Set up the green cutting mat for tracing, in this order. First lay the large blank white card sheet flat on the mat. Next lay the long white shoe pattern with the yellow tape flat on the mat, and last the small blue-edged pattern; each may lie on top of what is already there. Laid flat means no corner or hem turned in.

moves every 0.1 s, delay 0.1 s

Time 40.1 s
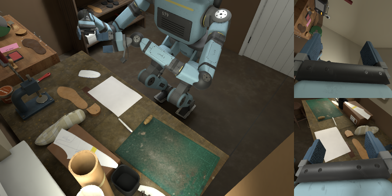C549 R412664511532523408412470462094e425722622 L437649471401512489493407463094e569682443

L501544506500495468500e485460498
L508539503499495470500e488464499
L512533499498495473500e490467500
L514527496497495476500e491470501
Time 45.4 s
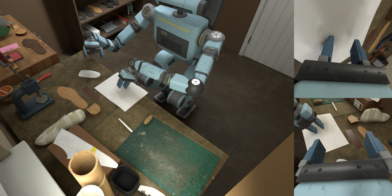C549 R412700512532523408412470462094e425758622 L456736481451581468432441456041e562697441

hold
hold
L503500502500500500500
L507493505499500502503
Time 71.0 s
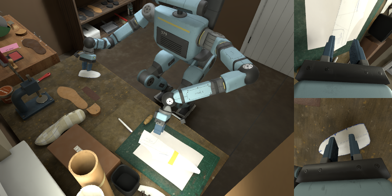C549 R392731513480585452408500539028e416746618 L512724390470577444464437431039e620665434

R500522496 L490485540498506501500
R508512496500498500500 L487493545498508501500e498492502
R516506493501496500500 L485497547498509501500
R526506488501493500500e507507490 L484500547499508501500
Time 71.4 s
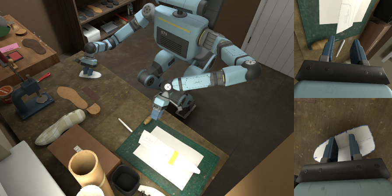C549 R394738511481585452407500537028e418749618 L507718408463575445458434437039e621661436

R536506484501491499500 L484501547499508501503
R542506482501489499500 L483500547499509501500
R546506481501487499500 L483500547499509501504e484494500
R547506482501486499500 L484501547498509501500e483493500
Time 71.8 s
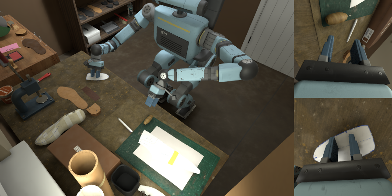C549 R409738504487586450403500524028e421751613 L500717429455573449452432445043e617659435

R548506482501485499500 L484501548498509502500e480494501
R548506484501484499500 L484500548499509502500
R548506485501484499500 L483500547499509501500
R545506487501485500500e511505483 L483500548499509501503
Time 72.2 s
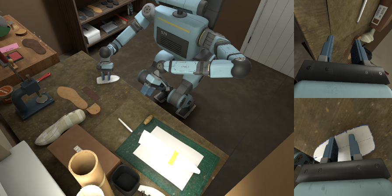C549 R429738497499587450400500502028e424752606 L493717450447571453447429454043e608657436

R539506490502486500500e511505485 L484501548499509502500
R530506493501489499500 L483501547499508502500
R520504496501492499500 L482502547499508502500e464496506
R511497498 L480504547500508501500e461496508
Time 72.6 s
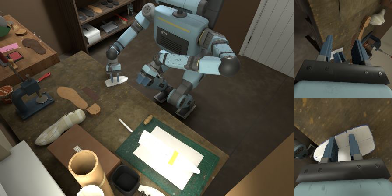C549 R444738494508587452401500484028e427753599 L486717472440568459443427462046e594655437

R503487499 L479506544500507501500e459499509
R495473504 L477508543500506501500e456502511
R488465512499502500500 L476510542500506501500e456504513
R477470521499504500500e479482515 L475512539499505501500
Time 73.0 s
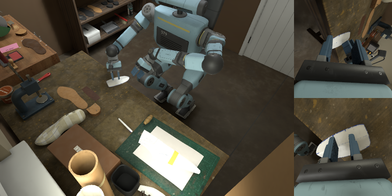C549 R444730495509587452402500482028e426750596 L476720492435567465441426468046e576654441

R468479529499505500500e473480531 L476512534500504500500
R464483533499505500500 L481510527500503500500
R465485533499506499500 L487507518500502501500
R465486532499506499500 L493504509
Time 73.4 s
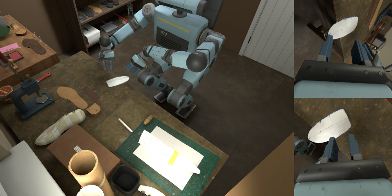C549 R430720507505587450401500489028e417743607 L467725505433567468439426472046e559657448

R464487532499506500500 L498502502500501500500
R465486532500505500500e483482538
R468487529500505500500e484480536
R475490523500504500500
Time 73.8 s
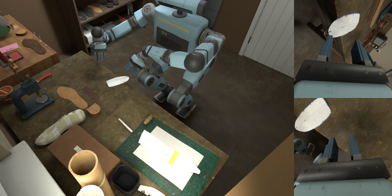C549 R415714522501586449400500498028e411738622 L466726506432567469439425473046e556658449

R484494515500503500500 L500500500
R491497507
R497499502
hold
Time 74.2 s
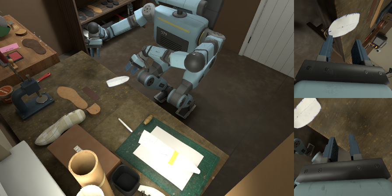C549 R409712527499586449400500502028e408734630 L466726506432567469439425473046e556658449

L500500500
L500501500
L500509500500500501500
L500519500499501503500
L501526500497501505500
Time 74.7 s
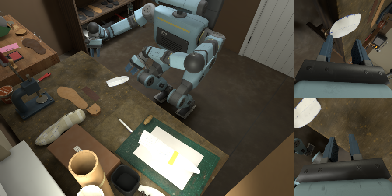C549 R409712527499586449400500502028e408734630 L466728506431566469440425473046e556660448

L501529500497500507500
L498524499496500510500e492523499
L495516498495500512500
L492506497494500513500
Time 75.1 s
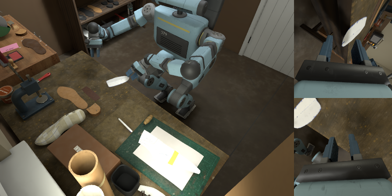C549 R409712527499586449400500502028e408734630 L465739506423555466450416478046e553670447

L491500496494500513500
L490498495494500513500
L490498495494500512500
L492499497496500510500
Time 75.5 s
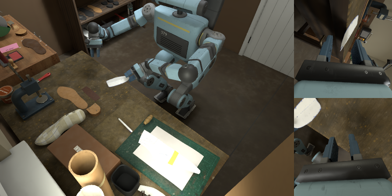C549 R409712527499586449400500502028e408734630 L461740504415536462467407486046e551677448

L494499498497500508500
hold
hold
hold
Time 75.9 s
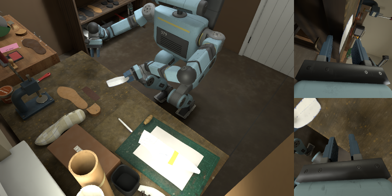C549 R409712527499586449400500502028e408734630 L459739503412526461476403489046e550681448

L500500500500500500460
L500500500500500500460
L500500500500500500460
L500500500500500500476
hold
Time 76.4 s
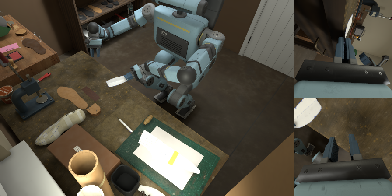C549 R409712527499586449400500502028e408734630 L459739503412526461476403489002e550681448

hold
L501496498e501494500
L503489495499499501500e505490497
L507480492499498502500e510487495
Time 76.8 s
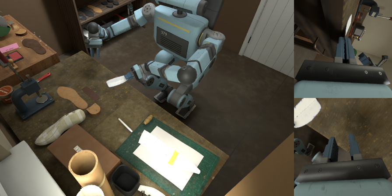C549 R409712527499586449400500502028e408734630 L459738503412526461476403489002e550680448

L509472489499497503500e514482494
L509470488499497503500e516481493
L508475491499497502500e512485496
L505485494499498501500
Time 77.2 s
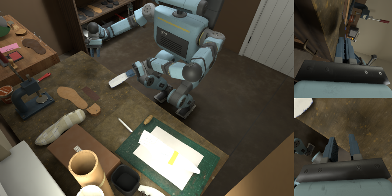C549 R409712527499586449400500502028e408734630 L463726498413522457480402490002e555673446

hold
R500500500 L500499500
hold
L500500500
hold
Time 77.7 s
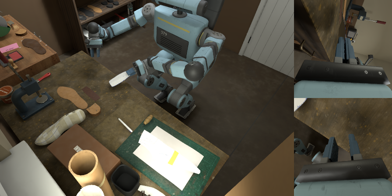C549 R409712527499586449400500502028e408734630 L464724497413521456481402491002e557670445

L503499495
L507497487500499500500
L513495476500498500500e524494489
L519492465500497500500e536490486
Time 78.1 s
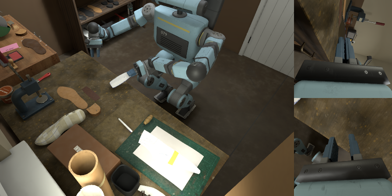C549 R409712527499586449400500502028e408734630 L466723493413521455481402490002e560670443

L523490457500496500500e547489483
L526490454501496499500e550491486
L526490453501496499500e552491488
L526492453500496500500e552494490
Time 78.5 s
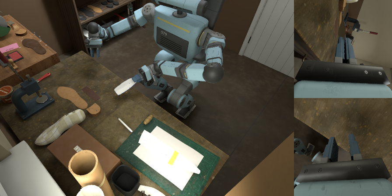C549 R409712527499586449400500502028e408734630 L477719474416523450481403489002e579666437

L526494452500495500500e550497493
L526495451500495499500e551498495
L527497452501496499500e550501498
L527499452501496500500
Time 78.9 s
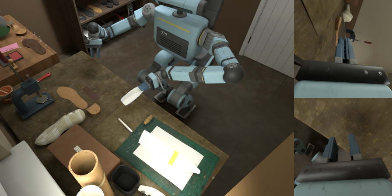C549 R409712527499586449400500502028e408734630 L488716453420523445480403487002e602664434

L527500452500495499500e548516500
L527500452500495499500
L527500452501496500500
L526500452501496500500
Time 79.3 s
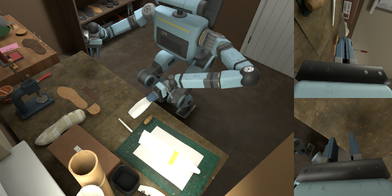C549 R409712527499586449400500502028e408734630 L500716432424525440480403485002e623669434

L526500451500496499500e535513507
L527500452500496499500e533513508
L528500452501496500500e528510508
L527500452501495500500e523505507
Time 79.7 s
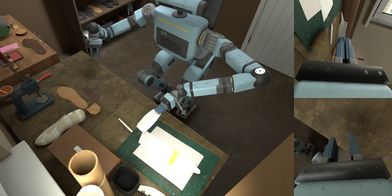C549 R409712527499586449400500502028e408734630 L512716411428526436480403483002e639674437

L526502452501495499500
L526507453502496498500
L523515456504496496500
L519526462506495494500e501505500
